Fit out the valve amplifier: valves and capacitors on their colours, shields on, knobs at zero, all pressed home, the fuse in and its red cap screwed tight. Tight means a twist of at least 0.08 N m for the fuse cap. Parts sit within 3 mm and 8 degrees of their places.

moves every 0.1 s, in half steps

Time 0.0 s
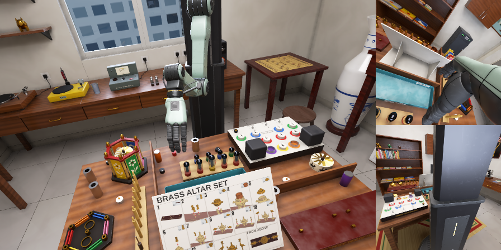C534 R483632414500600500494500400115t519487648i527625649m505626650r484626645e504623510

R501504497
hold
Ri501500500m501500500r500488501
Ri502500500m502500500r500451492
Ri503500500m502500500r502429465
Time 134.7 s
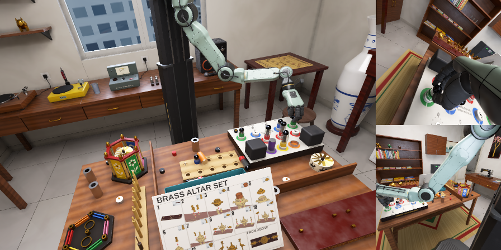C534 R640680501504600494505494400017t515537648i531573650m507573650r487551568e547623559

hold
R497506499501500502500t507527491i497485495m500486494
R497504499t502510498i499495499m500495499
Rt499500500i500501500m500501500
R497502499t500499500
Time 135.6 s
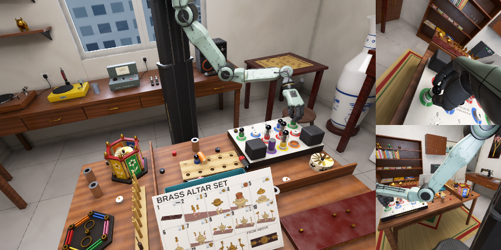C534 R640679501503600494505494400022t515535648i532576650m507576650r487551568e547623559

R464460487t503491500i499511499m501510500r500498507
R436458477t503494501i499508500m501507500r500497508
R415462468503498501500i500503500r500498508
R403470463
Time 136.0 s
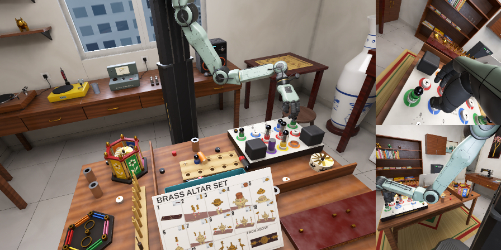C534 R627668497504600495506494400039t518527649i531586650m508585650r487548576e538628558

R401476462t501501500r500500503
R399480463501498502500r500500502
R398486461
R396494462502500504500
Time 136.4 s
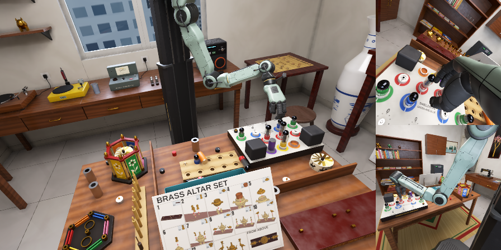C534 R605663489504600495507495400038t519528649i531585650m508585650r487548579e523635559

R395500460502500504500
R395504460
R398510461501498502500
R399518463
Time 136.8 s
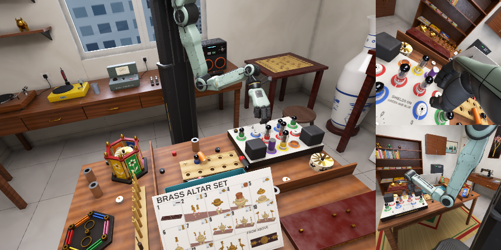C534 R582663481502600497508496400038t519528649i531585650m508585650r487548580e509638562

R399522463501500502500
R401524462
R398524461501500502500
R398524461501498502500
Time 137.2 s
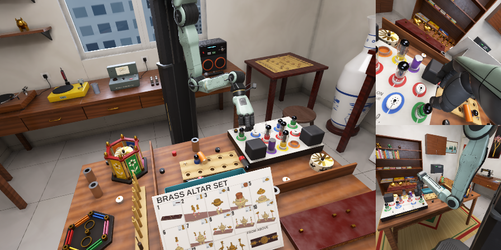C534 R560668473502600498509497400038t519528649i531585650m508585650r487548580e499640566

R399524463
R399526463
R399526463501500502500
R401524462
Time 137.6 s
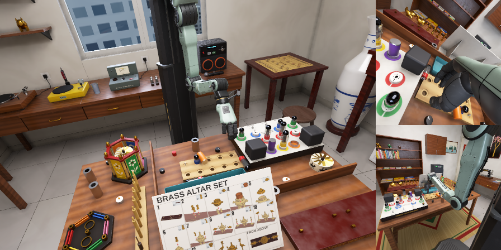C534 R537673465502600498510498401038t519528649i531585650m508585650r487548580e494641569

R401524462501498502500
R399526463
R401526462
R401524462501500502500
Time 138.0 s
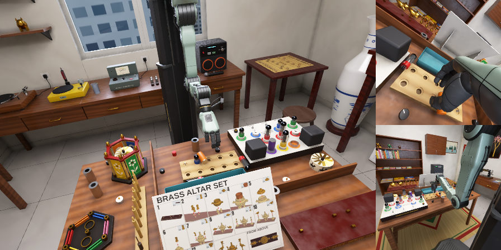C534 R515678457502600499511499401038t519528649i531585650m508585650r487548580e493641568

R405524462502500504500
R411524464
R433520472499498503500
R459514483
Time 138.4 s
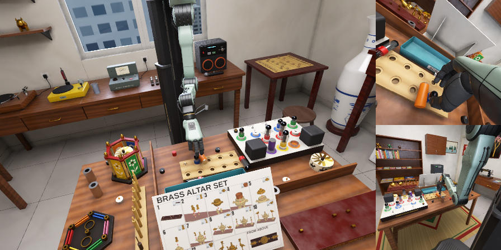C534 R494682449501600500512500401038t519528649i531585650m508585650r487548580e491640562

R486508491
hold
hold
hold
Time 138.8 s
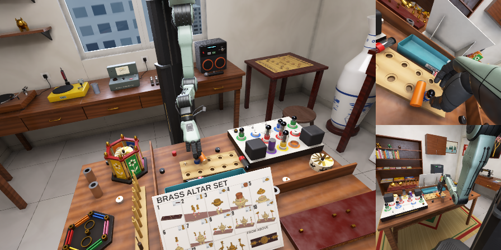C534 R493683449500600500512500401038t519528649i531585650m508585650r487548580e491640561

hold
hold
R494504497
hold
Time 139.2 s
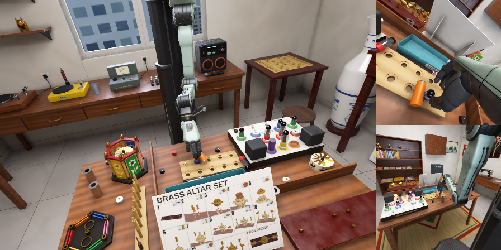C534 R492683449500600500512500401038t519528649i531585650m508585650r487548580e491640561

R498506496
hold
hold
hold
